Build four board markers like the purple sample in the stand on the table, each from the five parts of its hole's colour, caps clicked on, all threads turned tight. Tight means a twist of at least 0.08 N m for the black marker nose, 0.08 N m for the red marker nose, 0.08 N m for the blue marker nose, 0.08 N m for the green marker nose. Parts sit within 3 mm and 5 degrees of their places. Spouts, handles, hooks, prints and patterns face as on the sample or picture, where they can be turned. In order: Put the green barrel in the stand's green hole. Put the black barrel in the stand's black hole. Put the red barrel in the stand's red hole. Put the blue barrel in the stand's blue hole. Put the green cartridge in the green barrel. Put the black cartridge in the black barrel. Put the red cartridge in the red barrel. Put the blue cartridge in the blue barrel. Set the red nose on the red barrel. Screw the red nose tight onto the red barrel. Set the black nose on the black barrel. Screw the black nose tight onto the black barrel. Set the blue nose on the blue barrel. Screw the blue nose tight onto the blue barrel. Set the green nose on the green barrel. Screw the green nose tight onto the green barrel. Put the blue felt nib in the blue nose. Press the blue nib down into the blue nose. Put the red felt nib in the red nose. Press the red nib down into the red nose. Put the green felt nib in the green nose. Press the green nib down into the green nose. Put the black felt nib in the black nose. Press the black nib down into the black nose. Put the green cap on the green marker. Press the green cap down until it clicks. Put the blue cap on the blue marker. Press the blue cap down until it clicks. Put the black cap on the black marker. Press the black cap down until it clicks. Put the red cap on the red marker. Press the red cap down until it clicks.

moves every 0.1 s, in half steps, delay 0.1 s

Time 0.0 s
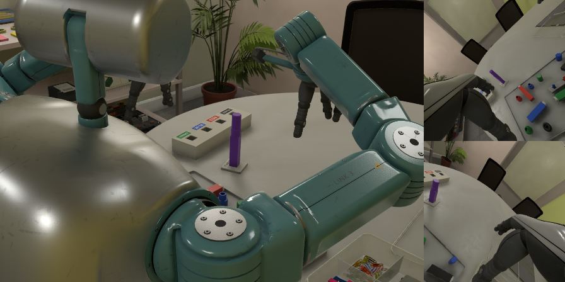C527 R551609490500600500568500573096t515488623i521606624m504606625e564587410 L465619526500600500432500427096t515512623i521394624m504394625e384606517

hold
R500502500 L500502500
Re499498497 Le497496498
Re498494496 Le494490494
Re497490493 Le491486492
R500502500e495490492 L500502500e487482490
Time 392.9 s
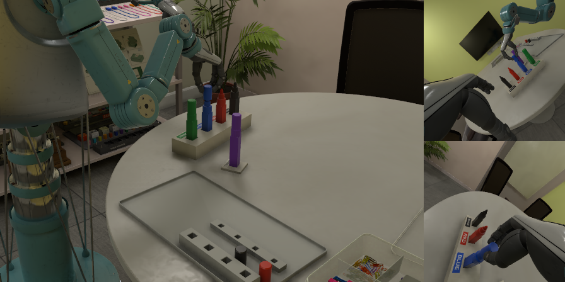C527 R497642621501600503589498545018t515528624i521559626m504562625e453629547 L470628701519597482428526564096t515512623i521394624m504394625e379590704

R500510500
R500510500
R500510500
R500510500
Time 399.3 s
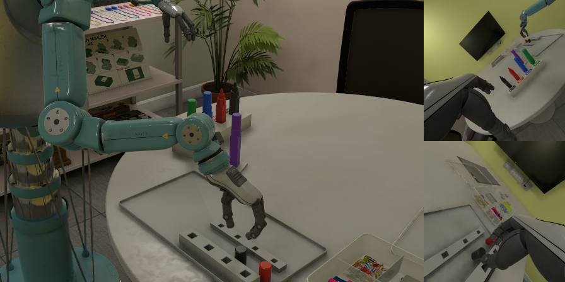C527 R516665475500600501585501447035t515522625i522572626m504572625e425621504 L470628701519597482428526564096t515512623i521394624m504394625e379590704

R502536497500502500500
R500520500500502500500
hold
R501500503
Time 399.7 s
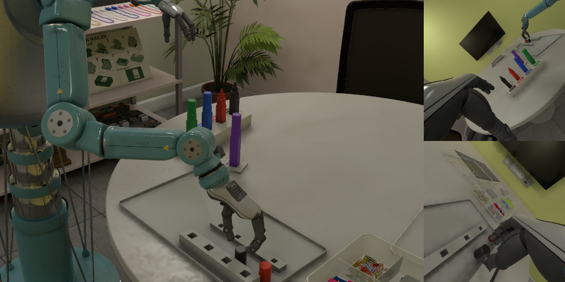C527 R517670475500600500584500445035t515522625i522572626m504572625e425621505 L470628701519597482428526564096t515512623i521394624m504394625e379590704

hold
hold
hold
R500510500
R502518501
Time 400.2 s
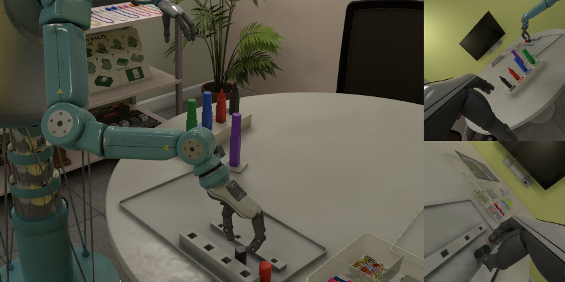C527 R517670475500600500584500445035t515522625i522572626m504572625e426622505 L470628701519597482428526564096t515512623i521394624m504394625e379590704

R502524501
R500526500
R499524502
R500518500
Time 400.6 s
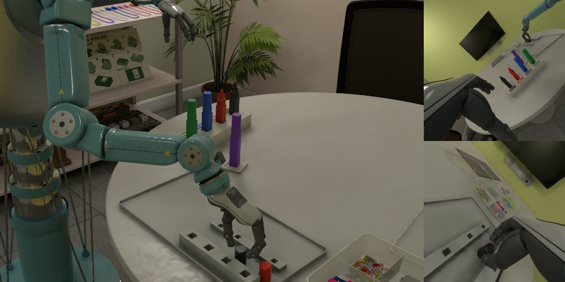C527 R517675475500600500584501446035t515522625i522572626m504572625e426623507 L470628701519597482428526564096t515512623i521394624m504394625e379590704

R500510500
R500504500
hold
hold
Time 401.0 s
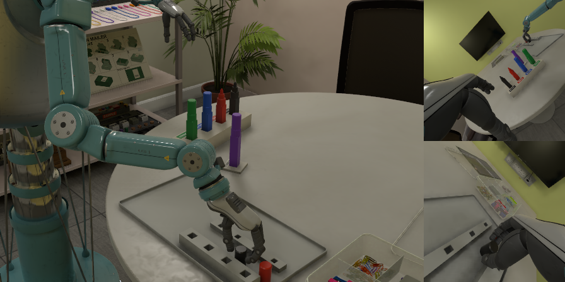C527 R517677475500600500584500446035t515522625i522572626m504572625e426623507 L470628701519597482428526564096t515512623i521394624m504394625e379590704

Rt500504499i500495499m500497500
Rt500506499i500493499m500495500
Rm500495500
Rt500504500i500496500m500495500
Ri500496500m500495500
